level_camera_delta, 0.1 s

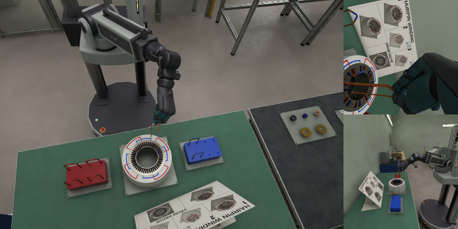R -2 763 388, -51 80 -32, 51 -2 -86, 0, tips 15 40 122, 23 53 121, 6 54 123, -8 29 71, -16 30 62. Base. Camera 1081, 6 88 47, 100 -7 0

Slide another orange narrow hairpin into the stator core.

R472505500500527502500t502517492i498493497m499492496r500500498l501500502 B500500500
